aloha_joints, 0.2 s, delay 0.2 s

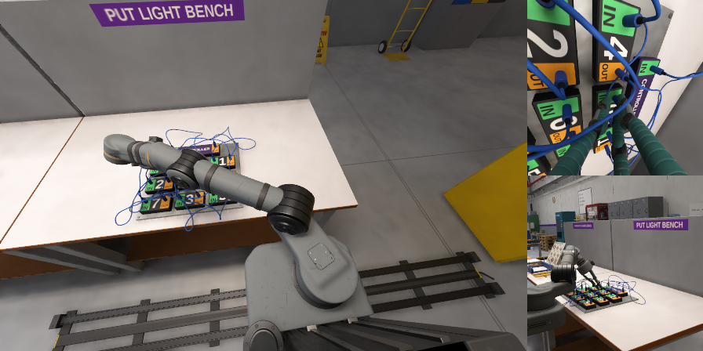R joints -22 -40 74 25 -63 98 82, 588 451 56, 49 -24 -84, 65 75 16, 16. Torso joints 694. Base. Head -8 55. Camera 9 157 709, 57 -8 -82, -14 -99 0
[-0.391, -0.701, 1.299, 0.441, -1.103, 1.703, 1.429, 0.12, 0.694, 0.000, 0.000, 0.000, -0.140, 0.960]

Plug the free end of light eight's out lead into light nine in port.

[-0.393, -0.689, 1.325, 0.436, -1.080, 1.688, 1.432, 0.05, 0.693, 0.000, 0.000, 0.000, -0.142, 0.960]
